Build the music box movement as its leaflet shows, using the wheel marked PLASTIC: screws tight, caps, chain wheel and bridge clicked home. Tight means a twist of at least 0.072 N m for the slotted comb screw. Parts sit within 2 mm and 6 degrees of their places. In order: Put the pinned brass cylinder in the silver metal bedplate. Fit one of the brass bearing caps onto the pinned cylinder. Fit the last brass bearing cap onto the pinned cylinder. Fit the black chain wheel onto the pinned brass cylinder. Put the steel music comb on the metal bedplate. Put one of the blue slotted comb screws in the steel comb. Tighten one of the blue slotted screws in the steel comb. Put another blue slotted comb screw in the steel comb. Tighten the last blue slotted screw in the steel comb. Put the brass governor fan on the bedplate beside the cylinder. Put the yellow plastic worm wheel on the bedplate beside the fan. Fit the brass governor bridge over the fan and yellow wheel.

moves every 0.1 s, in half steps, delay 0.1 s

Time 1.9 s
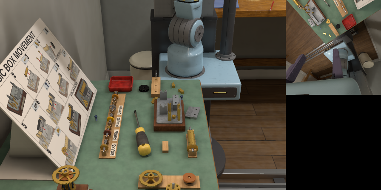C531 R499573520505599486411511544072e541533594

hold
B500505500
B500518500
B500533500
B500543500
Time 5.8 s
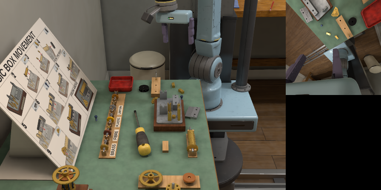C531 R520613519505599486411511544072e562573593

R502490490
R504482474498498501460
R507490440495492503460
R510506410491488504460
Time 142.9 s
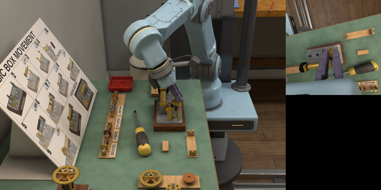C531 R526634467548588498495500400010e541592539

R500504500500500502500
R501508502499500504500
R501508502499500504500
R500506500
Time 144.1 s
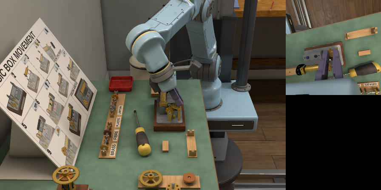C531 R526637467546589497495499400010e543591540

R502508500
R502504500
hold
R502502500
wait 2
R502502500502500500514
R502502500502500500507
hold
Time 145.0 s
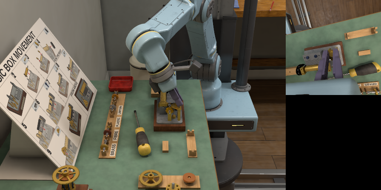C531 R526637467545589497495500400014e543591540

hold
R500496502
R500486500
R500470500500502502505
R499456504497502505500
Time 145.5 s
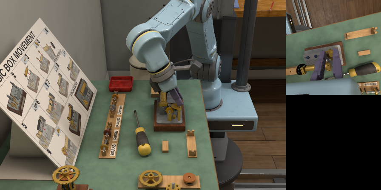C531 R526636467545589498495500400018e543591540

R498442510491502510521
R497424514485502519500
R496414517482504524525
R494414517482504524500
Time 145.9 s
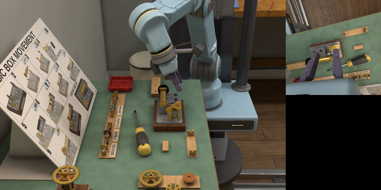C531 R526624469538592491494493400039e545588544

R494430515487504519515
R498454508490504514500
R497474503494502509500
R500488502
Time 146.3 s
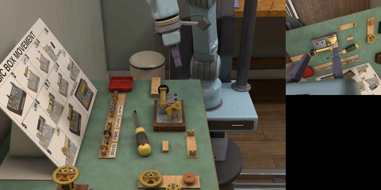C531 R525609472523595480492481402061e549583552

hold
hold
hold
hold
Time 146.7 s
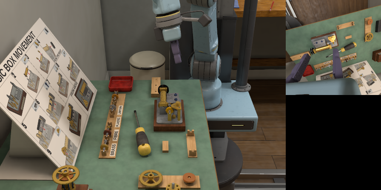C531 R525607472522595479493480402061e549583552

hold
hold
hold
hold
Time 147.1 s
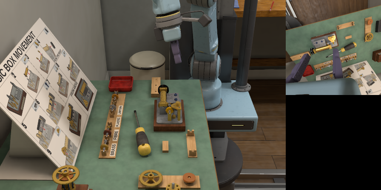C531 R525607472522595479493480402061e549583552

hold
hold
hold
hold
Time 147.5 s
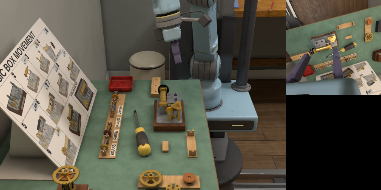C531 R525607472522595479493480402061e549583552

done
